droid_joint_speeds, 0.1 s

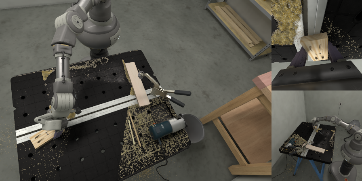R joints 81 82 38 39 110 -56 -109, 224 -735 20, -19 -43 -88, 91 -41 0, 63. Torso joints 105. Camera 554 -780 823, -8 48 -87, 89 43 16

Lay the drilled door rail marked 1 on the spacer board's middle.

[0.08, -0.31, 0.02, 0.35, 0.01, -0.07, 0.11, 0.44, 0.000]
